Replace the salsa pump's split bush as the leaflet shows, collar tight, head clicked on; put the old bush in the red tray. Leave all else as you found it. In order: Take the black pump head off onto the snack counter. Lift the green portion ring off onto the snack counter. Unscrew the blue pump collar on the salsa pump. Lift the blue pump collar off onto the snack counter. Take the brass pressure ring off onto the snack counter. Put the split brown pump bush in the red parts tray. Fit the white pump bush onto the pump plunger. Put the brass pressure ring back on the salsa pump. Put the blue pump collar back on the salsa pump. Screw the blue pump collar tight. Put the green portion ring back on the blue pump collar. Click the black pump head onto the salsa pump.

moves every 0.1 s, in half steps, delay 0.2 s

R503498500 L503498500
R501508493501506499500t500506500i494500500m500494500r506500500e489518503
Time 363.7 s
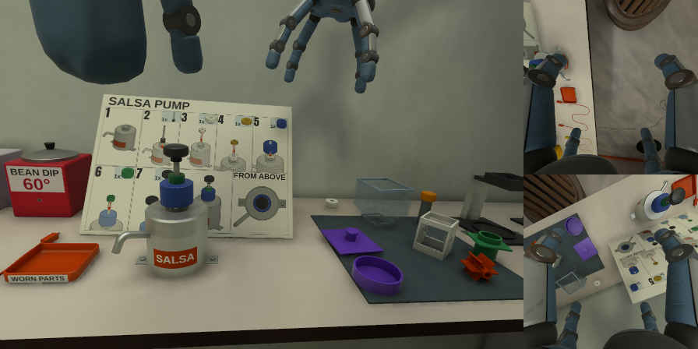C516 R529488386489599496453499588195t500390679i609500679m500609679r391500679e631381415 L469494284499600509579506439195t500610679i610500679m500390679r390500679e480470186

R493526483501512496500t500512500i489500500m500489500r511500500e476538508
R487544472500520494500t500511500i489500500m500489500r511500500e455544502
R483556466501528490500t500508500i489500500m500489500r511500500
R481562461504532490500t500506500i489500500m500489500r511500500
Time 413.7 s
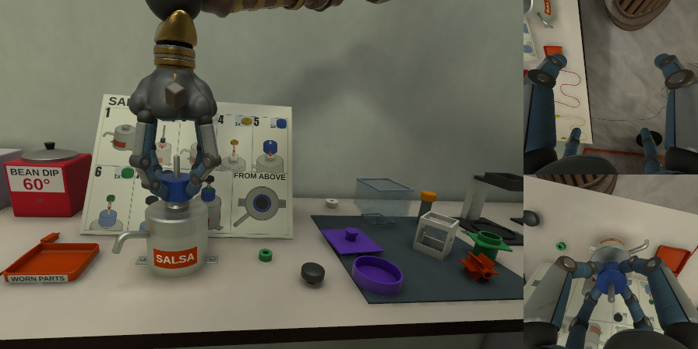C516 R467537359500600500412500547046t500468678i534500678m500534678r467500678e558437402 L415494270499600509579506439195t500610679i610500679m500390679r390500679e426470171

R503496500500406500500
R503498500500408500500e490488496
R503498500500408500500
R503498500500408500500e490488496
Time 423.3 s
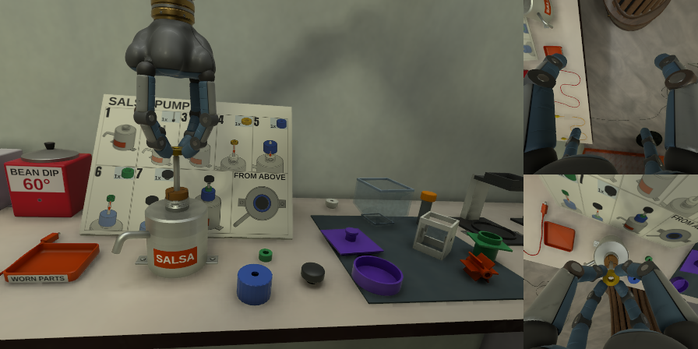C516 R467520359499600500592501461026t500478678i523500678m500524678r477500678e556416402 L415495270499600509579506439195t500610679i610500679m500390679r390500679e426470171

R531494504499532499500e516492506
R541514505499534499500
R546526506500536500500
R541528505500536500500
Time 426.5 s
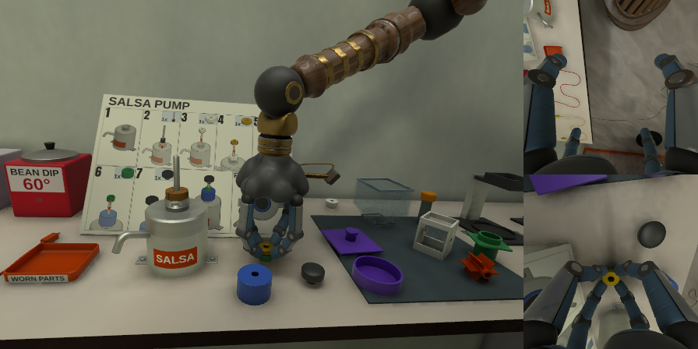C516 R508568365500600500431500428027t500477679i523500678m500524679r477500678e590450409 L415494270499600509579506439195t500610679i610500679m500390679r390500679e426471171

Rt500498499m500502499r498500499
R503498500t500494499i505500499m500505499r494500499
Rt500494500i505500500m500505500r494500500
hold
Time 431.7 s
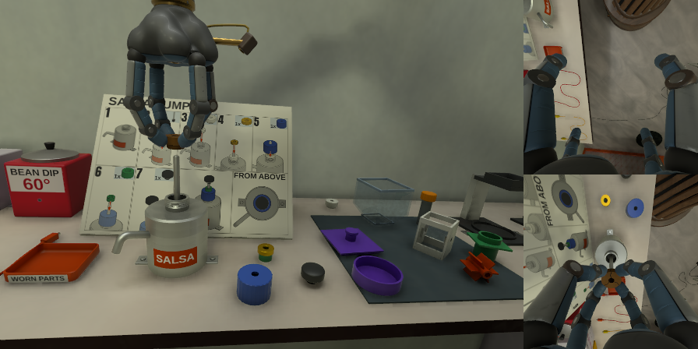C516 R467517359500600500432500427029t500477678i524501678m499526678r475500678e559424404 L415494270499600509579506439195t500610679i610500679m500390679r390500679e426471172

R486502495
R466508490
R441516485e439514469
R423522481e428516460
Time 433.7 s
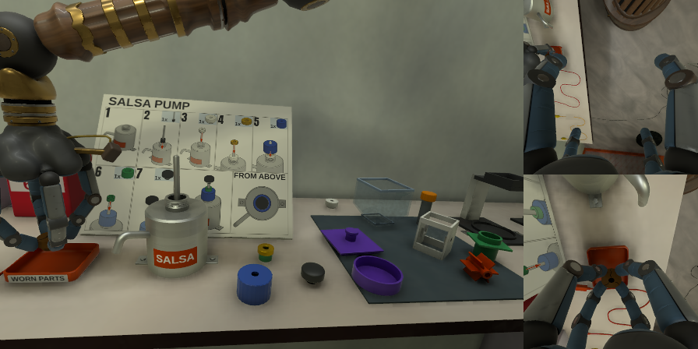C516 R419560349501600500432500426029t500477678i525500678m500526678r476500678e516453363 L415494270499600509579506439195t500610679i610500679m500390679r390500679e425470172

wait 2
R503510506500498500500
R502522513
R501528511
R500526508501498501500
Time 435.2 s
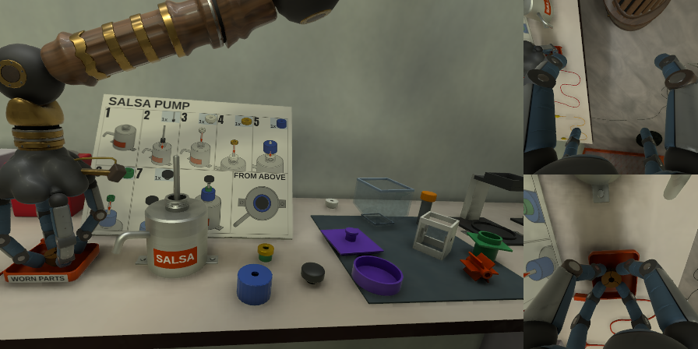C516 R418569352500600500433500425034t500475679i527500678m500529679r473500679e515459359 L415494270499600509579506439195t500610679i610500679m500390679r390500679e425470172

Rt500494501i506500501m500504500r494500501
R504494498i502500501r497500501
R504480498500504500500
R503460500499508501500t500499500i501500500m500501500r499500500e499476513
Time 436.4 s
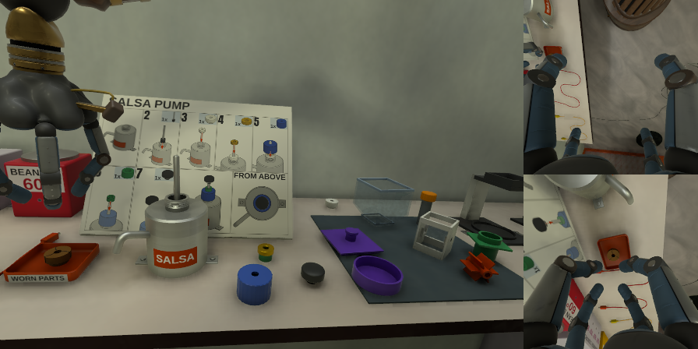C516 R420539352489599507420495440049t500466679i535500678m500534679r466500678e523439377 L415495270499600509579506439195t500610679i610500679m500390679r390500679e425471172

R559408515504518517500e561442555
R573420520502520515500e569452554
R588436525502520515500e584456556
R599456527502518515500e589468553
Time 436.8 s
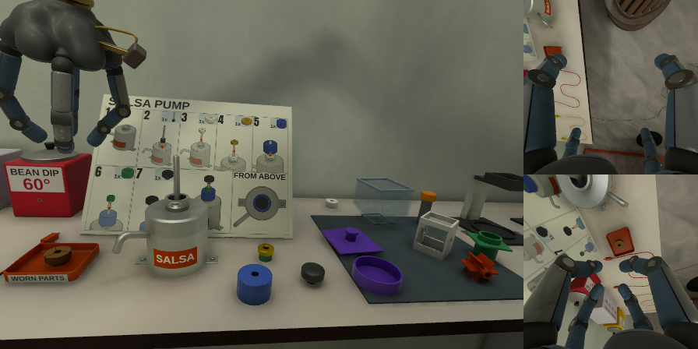C516 R429517355478597514413487452049t500466679i535500678m500534679r466500678e536424390 L415495270499600509579506439195t500610679i610500679m500390679r390500679e426471172

R606474531502518515500e600484553
R608488533502520518500e606494550
R611500532501518517500
R609502531501518517500
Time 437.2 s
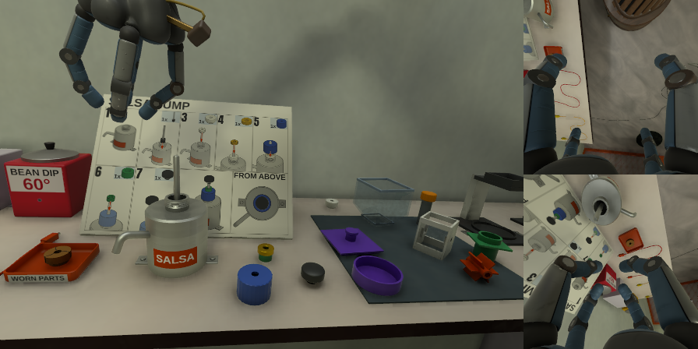C516 R449506361468593520410476464049t500466679i535500678m500534679r466500678e557416402 L415494270499600509579506439195t500610679i610500679m500390679r390500679e425471172

R609506531501518517500e616522532
R609504531500518518500e619518523
R609504531498518511500e621518518
R609504531493518505500e612506507
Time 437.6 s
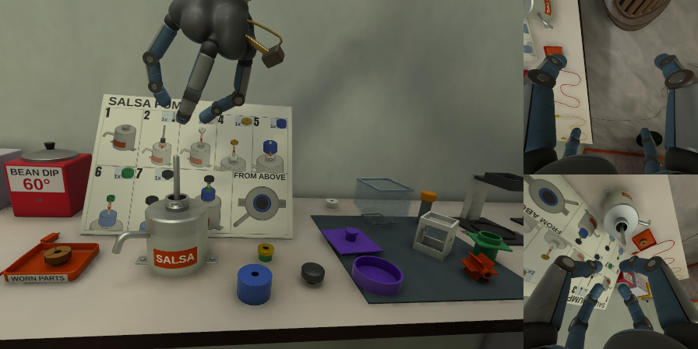C516 R472506368458587526410463477049t500466679i535500678m500534679r466500678e583419411 L415495270499600509579506439195t500610679i610500679m500390679r390500679e426471172

R608506533490518493500
R604502534486518485500
R602504536485520481500e585468493
R604504537483520480500e581462487
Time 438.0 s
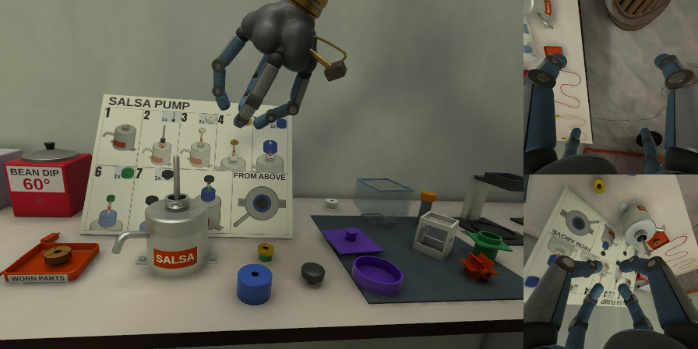C516 R496507375457586528410458491049t500466679i535500678m500534679r466500678e609421413 L415494270499600509579506439195t500610679i610500679m500390679r390500679e426471171

R603506541486520479500e578466485
R602504546486522479500e571470481
R599506551488522478500e568470481
R595506556488520481500e564470477
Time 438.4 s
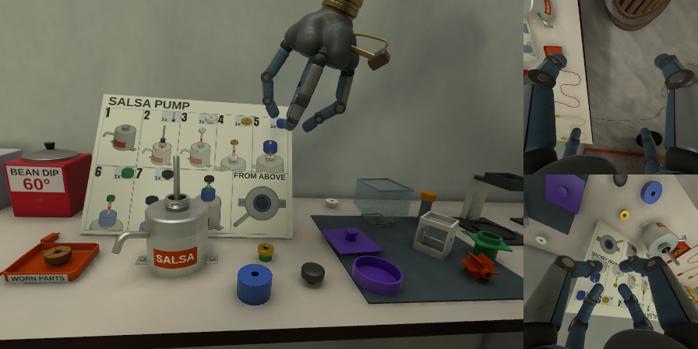C516 R519508383473594523405471509049t500466679i535500678m500534679r466500678e628414410 L415494270499600509579506439195t500610679i610500679m500390679r390500679e426471172

R588508563488520486500e572478474
R583508572490520493500e578488468
R575510581491520495500e566496471
R564512590490520496500e548504476
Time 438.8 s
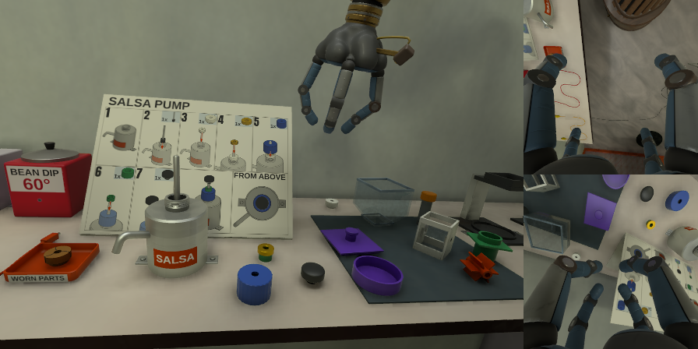C516 R538510393487598517404483524049t500466679i535500678m500534679r466500678e645409404 L415494270499600509579506439195t500610679i610500679m500390679r390500679e426471172

R546518598490520496500e523512489
R531530600491520495500e500524503
R520550591491520495500e486538512
R517570574491520495500e477552517
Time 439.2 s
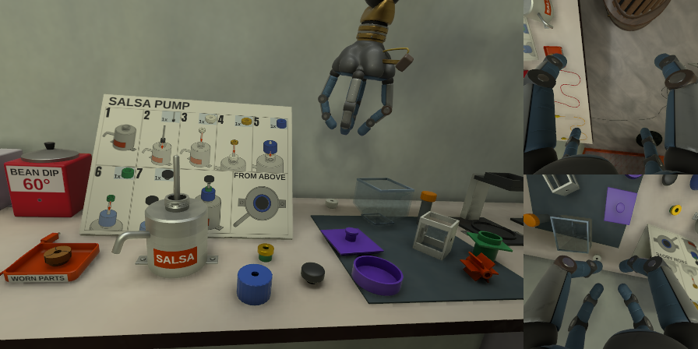C516 R554513414493599510410490541049t500466679i535500678m500534679r466500678e657409399 L415494270499600509579506439195t500610679i610500679m500390679r390500679e426471172

R510582552493520496500e474556517
R505584534496518496500e470558516
R502574518498514496500e472548513
R500558508497510497500
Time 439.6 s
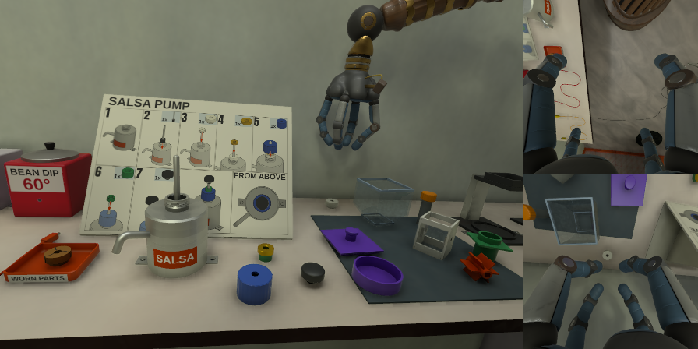C516 R558528431497600502417497555049t500466679i535500678m500534679r466500678e653420402 L415494270499600509579506439195t500610679i610500679m500390679r390500679e426470172

R500538503
R501528499
R501516499
hold
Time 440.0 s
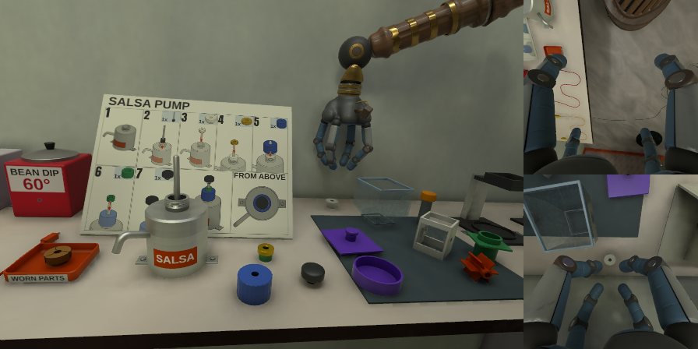C516 R558541434500600499421500562049t500466679i535500678m500534679r466500678e649429403 L415494270499600508579506439195t500610679i610500679m500390679r390500679e426471172

R501500499
hold
hold
hold
R505508507500488500500m500499500
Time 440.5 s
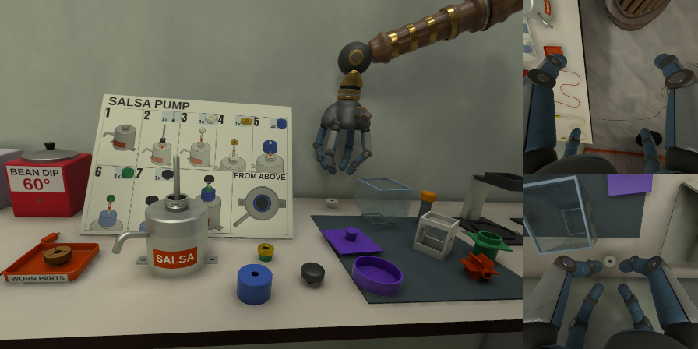C516 R558544434500600500421500562049t500466679i535500678m500534679r466500678e649430403 L415494270499600509579506439195t500610679i610500679m500390679r390500679e426471172

R506520514500476500500t500506498i492500497m500492497r508500497
R506532511500480500500t500502500i499500500m500498500r501500500e485514505
R503540506500488500500t500504499i494500498m500494498r506500498
R503544503t500510496i486500494m500486494r514500494
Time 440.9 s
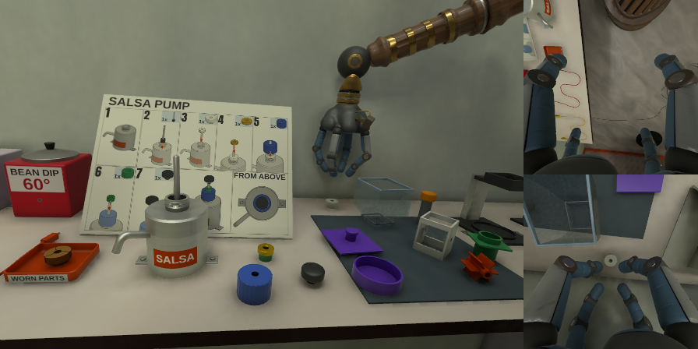C516 R559547436500600499415500553042t500469678i531500677m500531677r469500677e648432404 L415494270499600509579506439195t500610679i610500679m500390679r390500679e426471172

R501546499t500501500i499500500m500499500r501500500
R501546499t500496502i505500503m500506503r494500503
R501546499
R501546499e486526501
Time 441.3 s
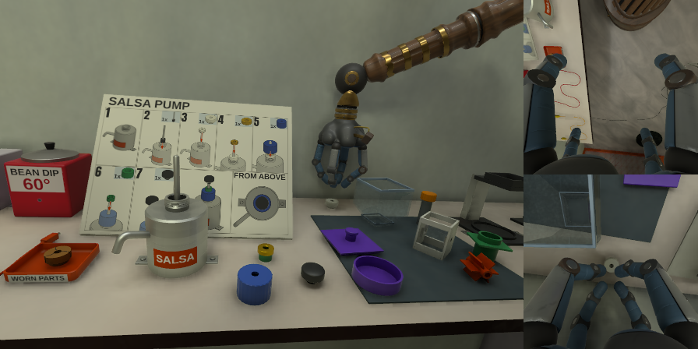C516 R559557436500600499413500550031t500473677i525500675m500524675r476500675e646437404 L415494270499600509579506439195t500610679i610500679m500390679r390500679e426471172

R501544499t500502501i499500501m500499501r501500501
R503534500t500505500i496500500m500496500r504500500
R501524499t500505500i495500500m500495500r505500500
R501510499503498500500t500506500i495500500m500495500r505500500
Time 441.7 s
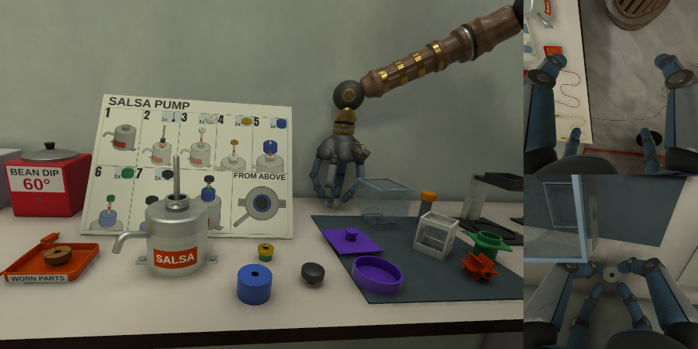C516 R559566437500600499413500550043t500469679i531500679m500531679r468500679e643444404 L415494270499600509579506439195t500610679i610500679m500390679r390500679e426471172

R501502499501496501500t500505500i501500500m501500500r505500500
R501500499500496500500t500500499i501500500m501501500r505500500
R501502499t500511494i483500492m501483492r516500492
Rt500522486i467500480m500466480r530500480
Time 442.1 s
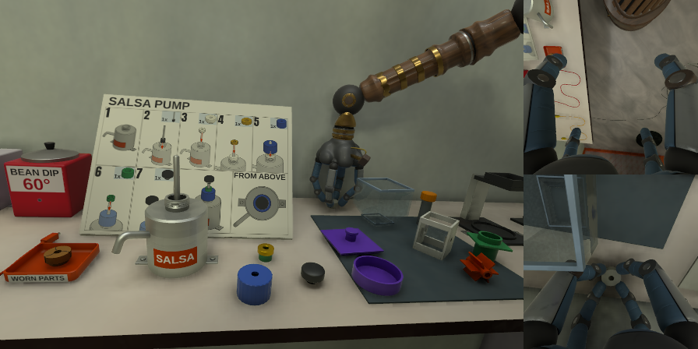C516 R559569437499600500412500548033t500475680i528500679m500528679r474500679e643446403 L415494270499600509579506439195t500610679i610500679m500390679r390500679e426471172

Rt500531480i456500469m500456469r541500469
Ri458501470m500458470
Rt500529482r539499472
R504498498m498458471
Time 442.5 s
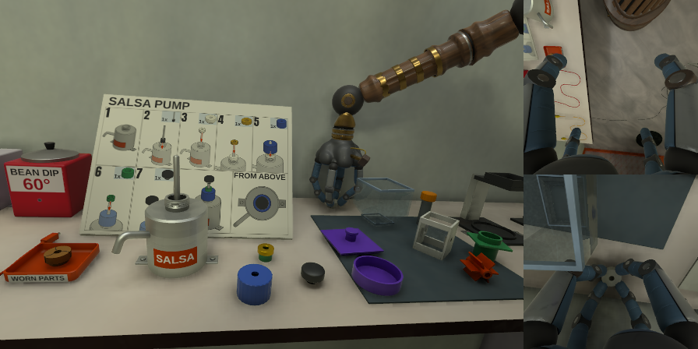C516 R559569437500600500412500548029t500477678i526499678m501526678r477501678e643446404 L415494270499600509579506439195t500610679i610500679m500390679r390500679e426471172

R504482498m498458470
R503464500
R501444499t500523486i465502477m498464477r532498478e506460505
R501432499t500519489i470502482m498469481r527498483
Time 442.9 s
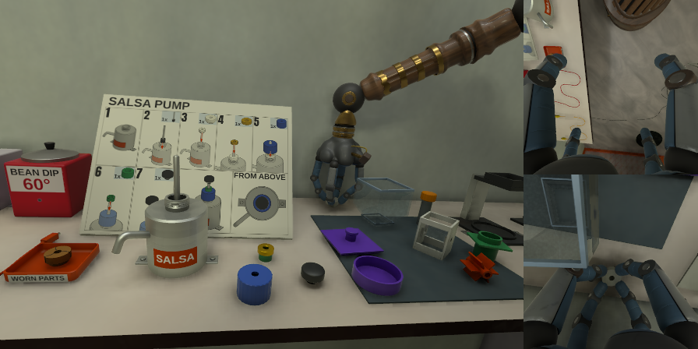C516 R559567437500600500412500548028t500477678i525500678m501525678r477501677e643445403 L415494270499600508579506439195t500610679i610500679m500390679r390500679e426471172

R501430499t500521488i468501480m498467479r530497481
R501434499t500524485i464501476m498463475r533498477
R501438499501500501500t500527483i460501472m498459472r537498474
R503440494503500503500t500528482i459501470m498458470r539498472e513460498
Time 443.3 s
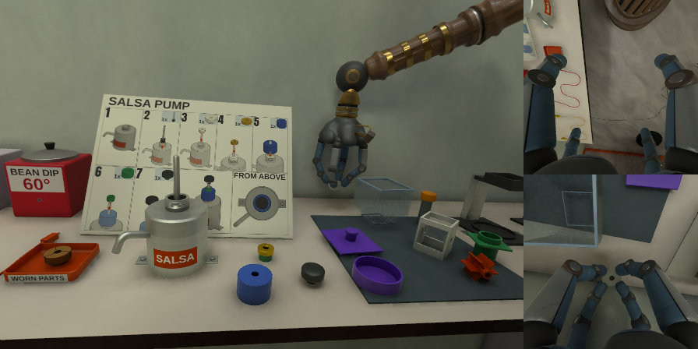C516 R559553436500600500412500548029t500477678i525500678m501526678r477501678e646436404 L415494270499600509579506439195t500610679i610500679m500390679r390500679e426471172

R501426487504500504500t501526484i461501473m498460473r536498475e518450495
R499410477507500504500t501521488i469502481m498468480r529498482e526444492
R495404463509500505500i469501480m498468479r529498481e528438487
R492408447509500505500t501524486i465501477m498464476r533498478
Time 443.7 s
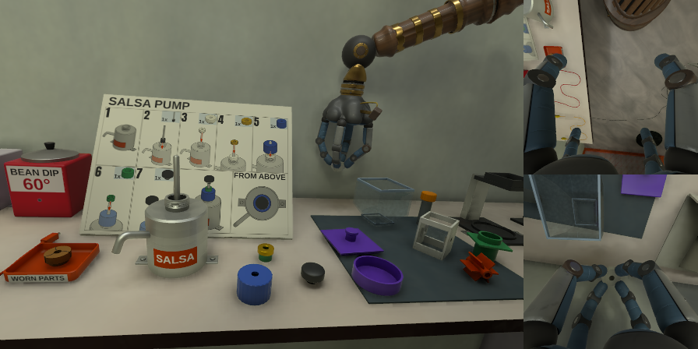C516 R559537435498600504412496548028t500477678i524500678m501525678r477501677e650426403 L415494270499600508579506439195t500610679i610500679m500390679r390500679e426471171

R485422427507500507500t501527483i461501472m498460471r537498474
R483440412507500507500t501528482i460501471m498458470r539498472
R478454402509500505500t501528482e504472496
R473462398509500505500t501526483i463501473m497462472r538495473e493478502
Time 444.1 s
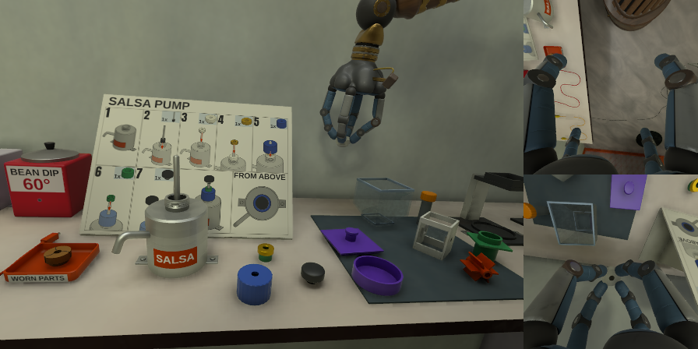C516 R556519422493599511413489547027t500477678i523500677m501525678r477501677e657414399 L415494270499600509579506439195t500610679i610500679m500390679r390500679e426471171

R464468400507500507500e477490511
R454472405509500508500e456498519
R440480411508498510500t501523486i465501475m497464474r535493476e439510529
R428486419503498511500t501518490i472501481m497470480r528493482e432526533
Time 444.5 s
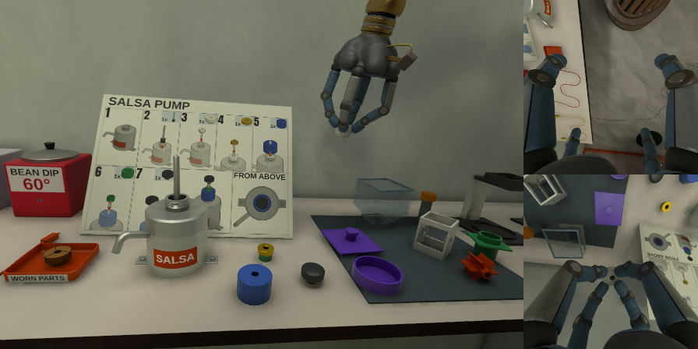C516 R550511403490598518413482547024t500479677i522501677m500523677r478503677e656409399 L415494270499600508579506439195t500610679i610500679m500390679r390500679e426471172

R416488432504498514500t501517491i474501483m496472482r526492484e418532534
R409496442502498515500e412538532
R404500451502498515500t501518490e409542529
R404500457504498517500e405542522
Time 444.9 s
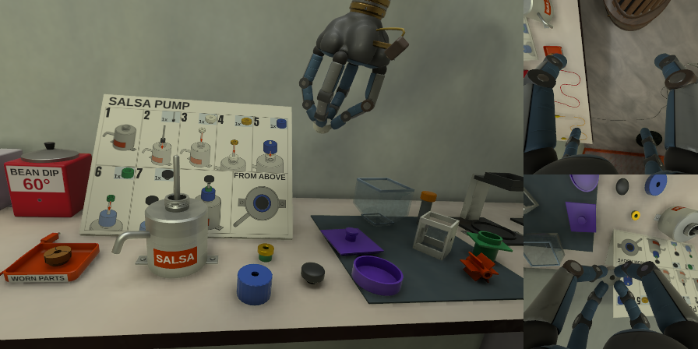C516 R531507384480595523415472544024t500478677i522501677m500522677r478502677e640413406 L415494270499600508579506439195t500610679i610500679m500390679r390500679e426471172

R409500461502498513500e409538518
R415500463499498507500t501521487i470501479m496469478r530493480e406528512
R412500464493500496500t501520488i471501480m496470479r529493481e389512510
R405496463488500486500t501520488i472501481m496471480r528492482e367502501
